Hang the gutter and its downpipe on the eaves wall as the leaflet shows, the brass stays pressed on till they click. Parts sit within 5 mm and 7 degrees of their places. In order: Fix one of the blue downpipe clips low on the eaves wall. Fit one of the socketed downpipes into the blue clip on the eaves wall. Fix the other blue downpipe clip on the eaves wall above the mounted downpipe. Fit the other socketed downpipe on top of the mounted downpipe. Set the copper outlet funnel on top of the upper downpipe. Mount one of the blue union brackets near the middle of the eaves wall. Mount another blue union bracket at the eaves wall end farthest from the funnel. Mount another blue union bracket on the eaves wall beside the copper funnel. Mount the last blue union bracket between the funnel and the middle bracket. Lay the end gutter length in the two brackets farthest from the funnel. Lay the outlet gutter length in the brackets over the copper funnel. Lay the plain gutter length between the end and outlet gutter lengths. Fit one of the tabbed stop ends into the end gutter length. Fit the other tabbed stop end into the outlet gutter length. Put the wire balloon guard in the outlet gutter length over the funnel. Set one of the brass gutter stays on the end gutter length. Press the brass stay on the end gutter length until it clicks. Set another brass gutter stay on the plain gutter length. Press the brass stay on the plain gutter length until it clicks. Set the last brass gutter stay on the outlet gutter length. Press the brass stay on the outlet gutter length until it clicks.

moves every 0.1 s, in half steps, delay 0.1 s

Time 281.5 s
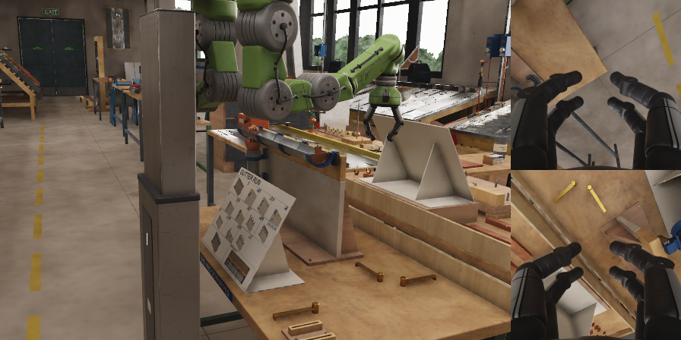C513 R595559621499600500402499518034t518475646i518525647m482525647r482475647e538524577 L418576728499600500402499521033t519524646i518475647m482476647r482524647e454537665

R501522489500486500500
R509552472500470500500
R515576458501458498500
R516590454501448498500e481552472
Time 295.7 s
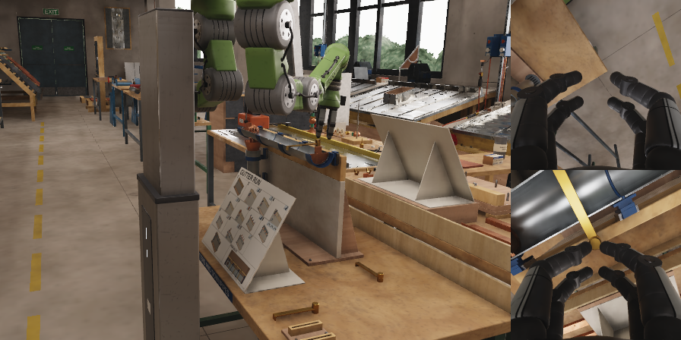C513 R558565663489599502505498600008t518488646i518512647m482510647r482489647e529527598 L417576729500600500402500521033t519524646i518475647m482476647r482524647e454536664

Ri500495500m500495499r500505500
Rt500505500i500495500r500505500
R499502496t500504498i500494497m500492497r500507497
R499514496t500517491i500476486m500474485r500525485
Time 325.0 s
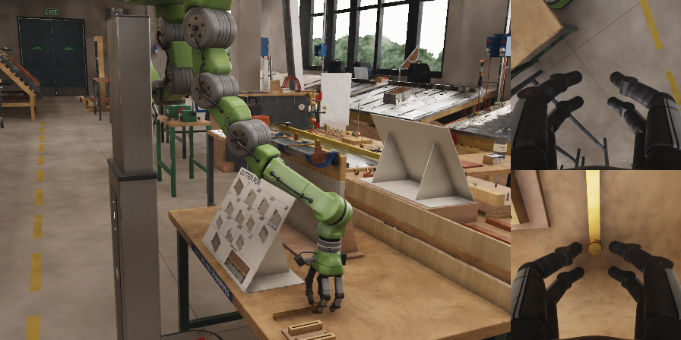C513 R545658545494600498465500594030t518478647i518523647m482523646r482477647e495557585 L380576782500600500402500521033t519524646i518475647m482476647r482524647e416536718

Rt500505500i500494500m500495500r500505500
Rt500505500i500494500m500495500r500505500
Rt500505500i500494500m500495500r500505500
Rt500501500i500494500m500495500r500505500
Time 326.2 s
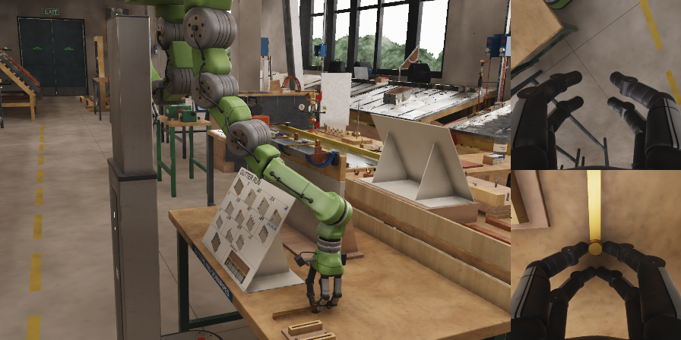C513 R545658545494600498465500594017t518484647i518516647m482507647r482493647e495557585 L380576782500600500402500521033t519524646i518475647m482476647r482524647e416536718

R500496500t500523488i500468482m500471480r500530480
R500482500t500523488i500468482m500471480r500530480
R500468500t500518492i500474487m500477486r500523486
R501462502
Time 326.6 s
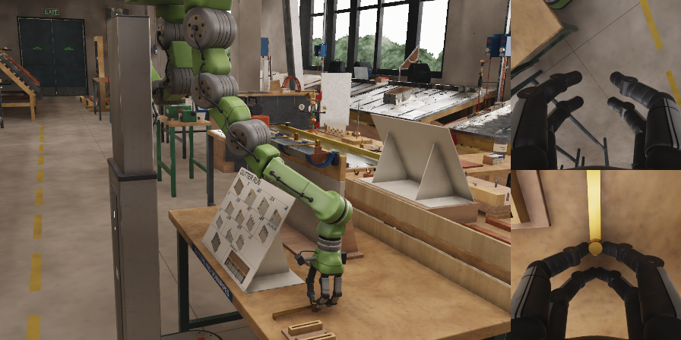C513 R545657545494600498465500594011t518487646i518514646m482505645r482495645e494557586 L380576782500600500402500521033t519524646i518475647m482476647r482524647e416536718

R502464501
R501478502t500520491i500471485m500474484r500526484
R500492500t500524488i500466481m500470480r500531479
Rt500527485i500462476m500465475r500535474
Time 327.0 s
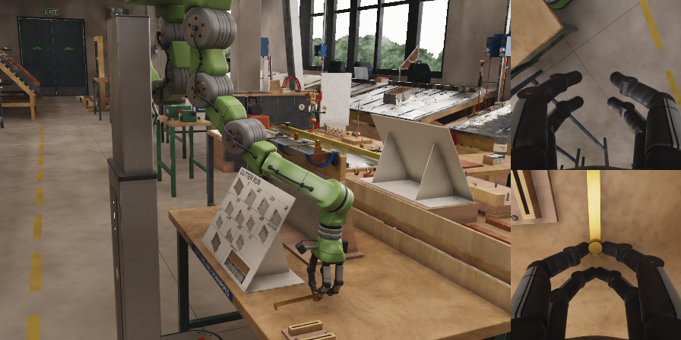C513 R546650546494600498465500594011t518487646i518514646m482505645r482495645e492556588 L380576782500600500402500521033t519524646i518475647m482476647r482524647e416536718

Rt500530482i500458471m500461470r500539469
Rt501533479i500454466m500458464r500542464
Rt501536475i500451461m500455459r500545458
R501490504
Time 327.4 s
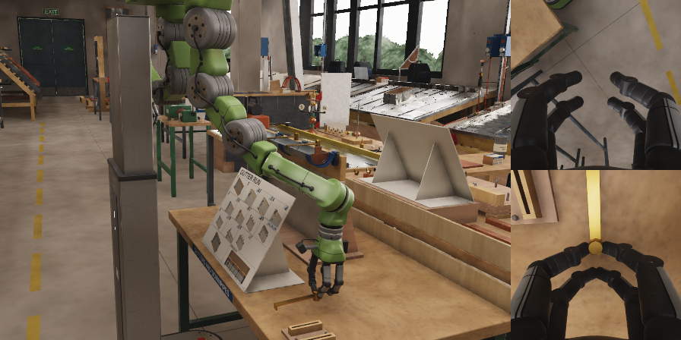C513 R546650546494600498465500593010t518487646i518513646m482504645r482495645e492556587 L380576782500600500402500521033t519524646i518475647m482476647r482524647e416536718

R507472510t500535476r500545459
R517458522
R532448538
R540444551499500502500
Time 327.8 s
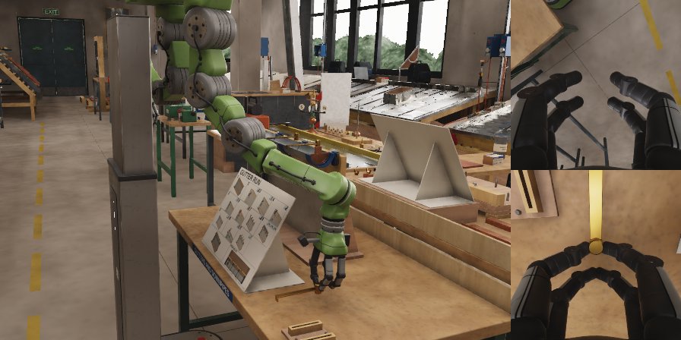C513 R548645548494600498465500594010t519488645i518513645m482504645r482495645e491556589 L380576782500600500402500521033t519524646i518475647m482476647r482524647e416536718

R544442556
R544440556
R544440556
R543442554
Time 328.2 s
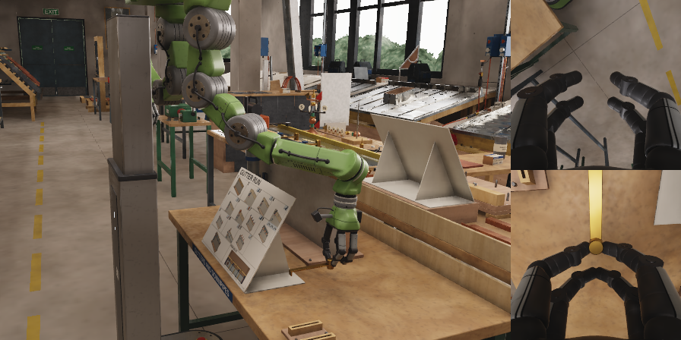C513 R557632560493600497465501594010t519488645i518513645m482504645r482495645e493553593 L380576782500600500402500521033t519524646i518475647m482476647r482524647e416536718

R541444553
R534452544501500502500
R527464534
R516478520
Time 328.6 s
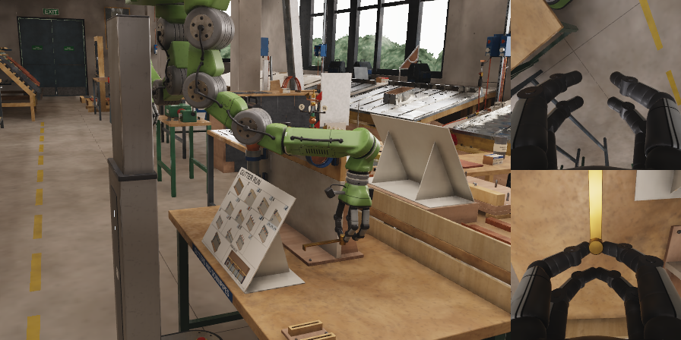C513 R566620571492600496465501594010t519488645i518513645m482504645r482495645e498549596 L380576782500600500402500521033t519524646i518475647m482476647r482524647e416536718

R506490507
Rt499530482i500456469m500460468r500540467
Rt499525487i501462477m500466476r500534476
Rt500519491i501470484m500474483r500527483
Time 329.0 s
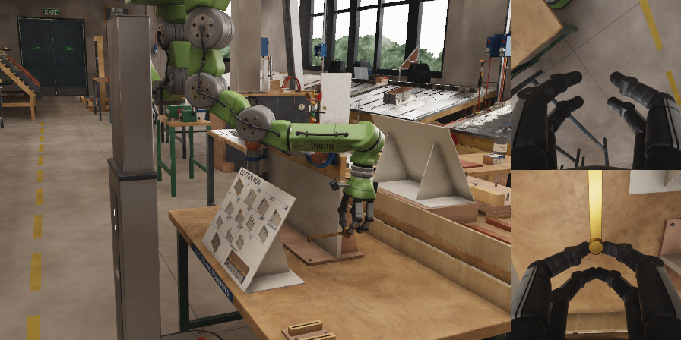C513 R569617574492600497465500594010t518488645i518513645m482504645r482495645e500548596 L380576782500600500402500521033t519524646i518475647m482476647r482524647e416536718

Rt501516493i501474487m500477487r500523486
B500501500
B500509500
B501522500
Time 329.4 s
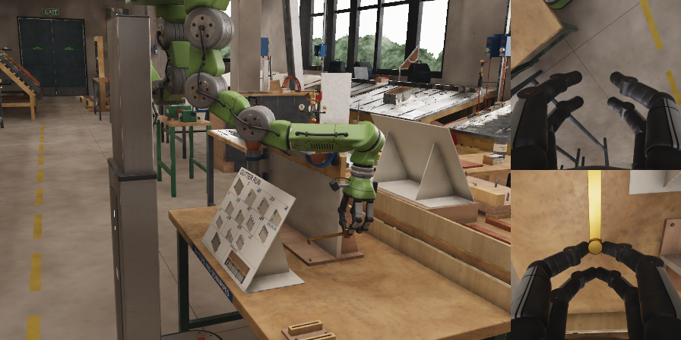C513 R569617574492600497465500594011t519487646i518513646m482505645r482495645e500548596 L380576782500600500402500521033t519524646i518475647m482476647r482524647e416536719

B502533500
B502536499
B502529500
B501514500
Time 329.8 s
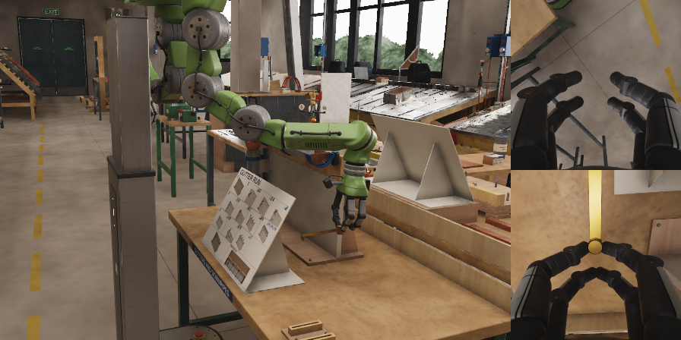C513 R565617585492600497465500594011t519487646i518513646m482505645r482495645e495548608 L376576793500600500402500521033t519524646i518475647m482476647r482524647e412536731

hold
hold
hold
hold
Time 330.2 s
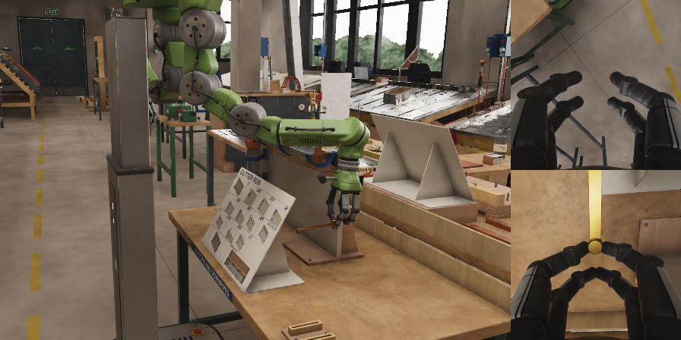C513 R563617589492600497465500594011t519487646i518513646m482505645r482495645e495548611 L374576798500600500402500521033t519524646i518475647m482476647r482524647e411536733

hold
hold
hold
hold
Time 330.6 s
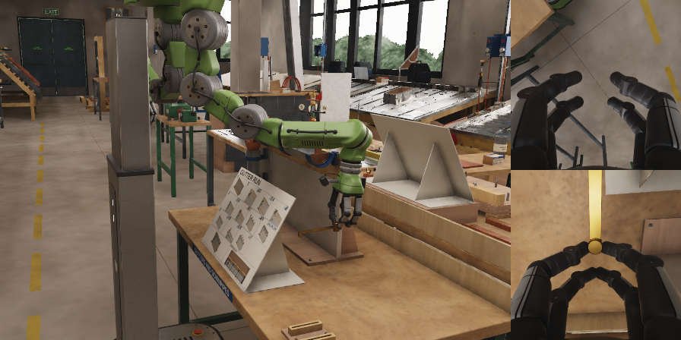C513 R563617588492600497465500594011t519487646i518513646m482505645r482495645e494548611 L375576797500600500402500521033t519524646i518475647m482476647r482524647e411536733

Rt499518492i501474487m500477486r500524486
R502500493i501474487
R504478507500502500500i501474487
R505450526498506499500i501474487
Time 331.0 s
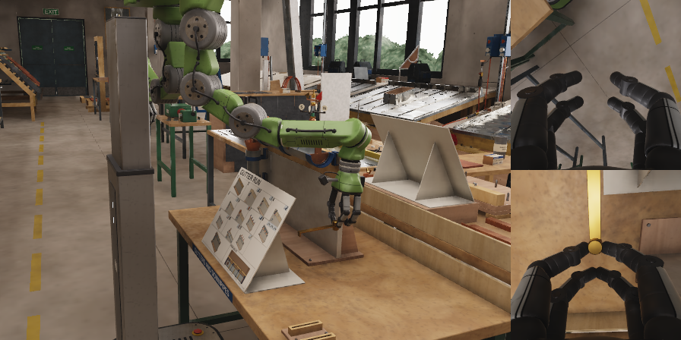C513 R563617589492600497465500594011t518486646i518513646m482505645r482495645e494548611 L375576797500600500402500521033t519524646i518475647m482476647r482524647e411536733

R511426538498510499500i501474487
R516412541498512501500t501520490i501472485m500474484r500526484
R522404539498512501500t501524487i501467480m500470479r500531479
R524404539500514500500t501527485i501462476m500465475r500535475
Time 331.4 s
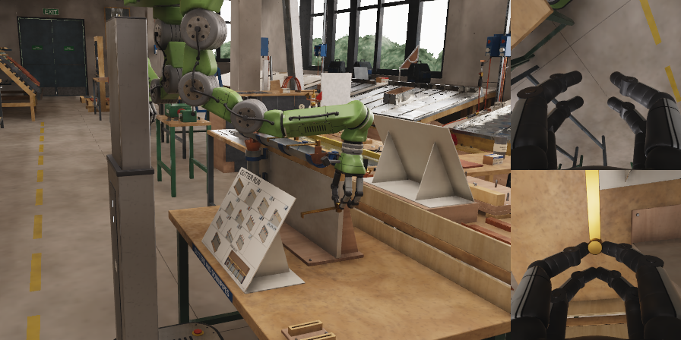C513 R566603595493600495471502596011t518487646i518513646m482505645r482495645e496544613 L374576797500600500402500521033t519524646i518475647m482476647r482524647e411536733

R522404539501514502500t500530482i501458471m500462470r500539469
R522404539501512502500t500533479i501455466m500458465r500542464
R522406546500510500500t500536475i501452460m500456459r500545458
R517408551500510500500i501452461r500545459
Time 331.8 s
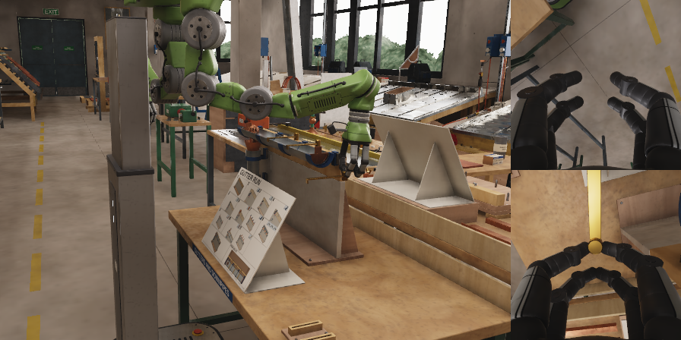C513 R572582604492600496481503598010t518487646i518513645m482504645r482495645e501534616 L375576797500600500402500521033t519524646i518475647m482476647r482524647e411536733

R513416557500508500500t500535476i501452461
R509422564500504500500i501452461m500456460
R504436570
R499452573502496501500
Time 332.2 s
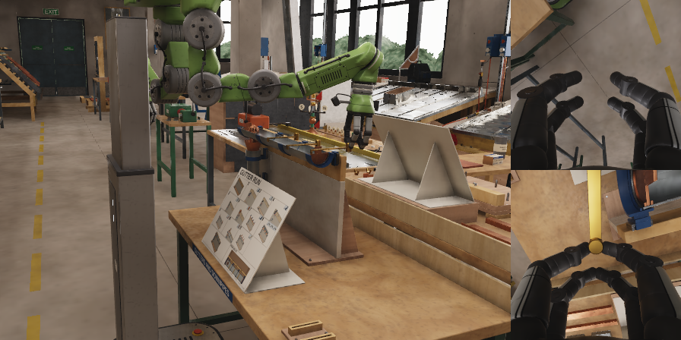C513 R575563617493600495486504599009t518488645i518513645m482504645r482495645e506522620 L375576797500600500402500521033t519524646i518475647m482476647r482524647e411536733

R490472578504490501500t500533478i501453463m500457462r500544461
R482488587504486501500t500528484i501459472m500463471r500538470
R473500593504484501500t500522488i501466479m500469479r500532478
R469502599504482501500t500518492i501472485m500475485r500526484
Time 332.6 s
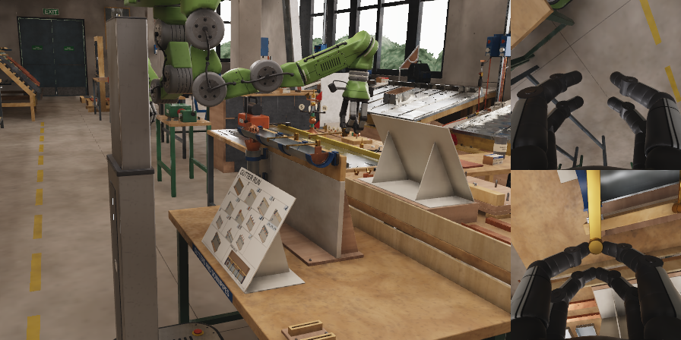C513 R574556635492600497480502598009t518488645i518513646m482504645r482495645e506516627 L375576797500600500402500521033t519524646i518475647m482476647r482524647e411536733

R464504598504484501500t500516493i501474487m500478487r500523486
R462502599506486500500t500520490i501469483m500472482r500528482
R459500595506486500500t500517492i501474487m500477486r500524486
R457500594504488499500t500521489i501470483m500472482r500529482
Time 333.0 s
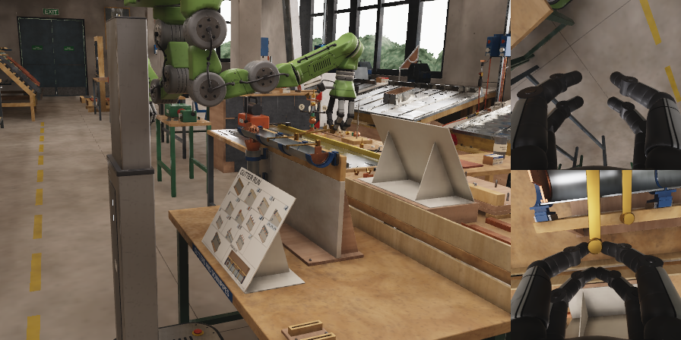C513 R567557658493600499468499595010t518487646i518513646m482505645r482495645e502517634 L375576797500600500402500521033t519524646i518475647m482476647r482524647e411536733

R455498595504490499500t500518492i501475487m500477486r500524486
R452496593504490501500t500519491i501472485m500474484r500526484
R452496591502490501500i501472485
R452496591502492501500i501472485
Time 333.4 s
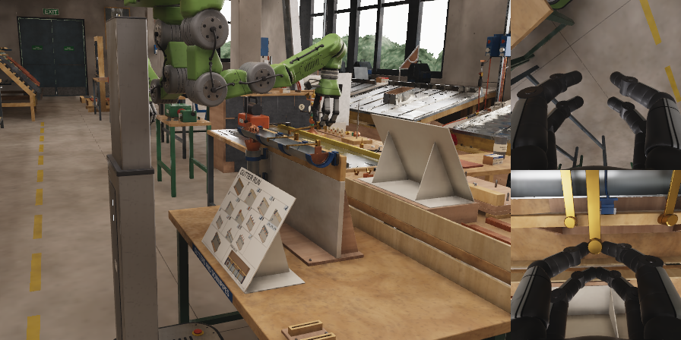C513 R558557679493600500460497592010t518487646i518513646m482505645r482495645e499518642 L375576797500600500402500521033t519524646i518475647m482476647r482524647e411536733

R452498591502494501500t501523488i501467481m500470480r500531479
R450500592501496502500t501519491i501472485m500475484r500526484
R450500592t500523488i501467481m500470480r500531480
R450502592499500502500t500527485i501463476m500466475r500535474
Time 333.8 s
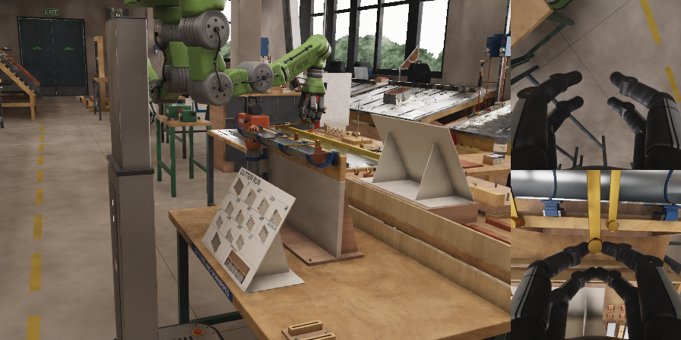C513 R548557701493600499456497590010t518487646i518513646m482505645r482495645e497518652 L375576797500600500402500521033t519524646i518475647m482476647r482524647e411536733

R449504590499502502500t500530482i501459471m500462470r500539469
R449504590497502503500t500533479i501455466m500458465r500542464
R449506590497504505500t500536476i501452461m500456460r500545459
R451508588497506505500t500535476m500456459
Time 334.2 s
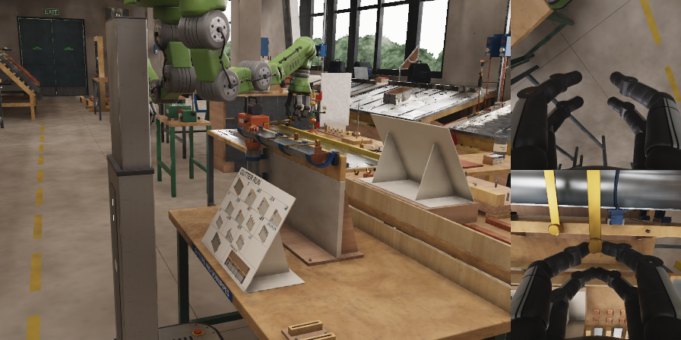C513 R537558722491599496456499590009t518488646i518513645m482504645r482495645e497517665 L375576797500600500402500521033t519524646i518475647m482476647r482524647e411536733

R457512573497506503500i501452461
R468518553499504502500i501452461m500456460
R481528528501502502500
R494534508
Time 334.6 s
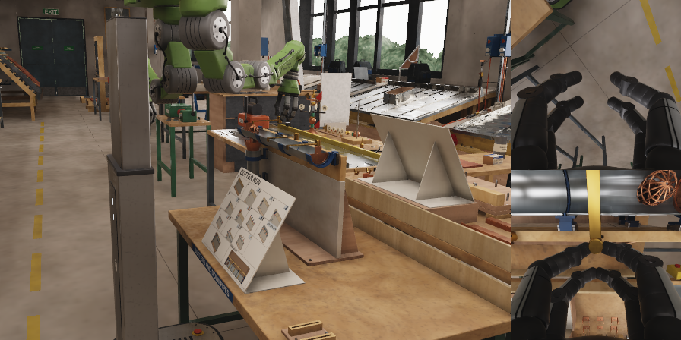C513 R528561739487599493459501591009t518488645i518513645m482504645r482495645e497518678 L374576797500600500402500521033t519524646i518475647m482476647r482524647e411536733

R499524498t500533479i501453463m500457463r500544462
Rt500528484i501459471m500463471r500538470
Rt500522488i501466479m500469479r500532478
Rt501516493i501474487m500477487r500524486
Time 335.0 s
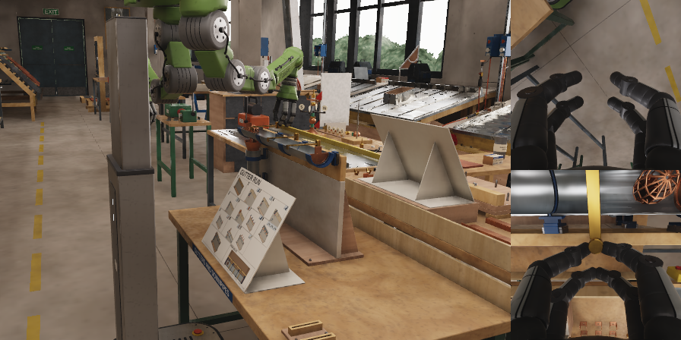C513 R527566740487599494460501592009t518488645i518513645m482504645r482495645e497522679 L375576797500600500402500521033t519524646i518475647m482476647r482524647e411536733

R499498496i501474487r500523486
hold
R501498496500502500500
R500502494499504502500
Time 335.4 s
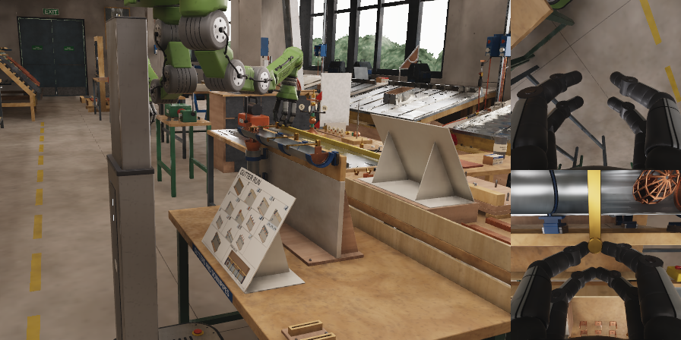C513 R527566740487599494460500592010t519487646i518513646m482505645r482495645e497522679 L374576797500600500402500521033t519524646i518475647m482476647r482524647e411536733

R500506492497506505500
R500508492
R500508494499502502500
hold
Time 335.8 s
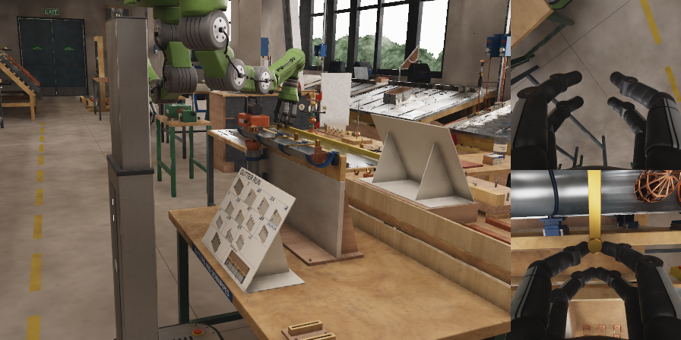C513 R527568740485599493463501593010t519487646i518513646m482505645r482495645e498522679 L375576797500600500402500521033t519524646i518475647m482476647r482524647e411536733

hold
hold
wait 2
R496498495
hold
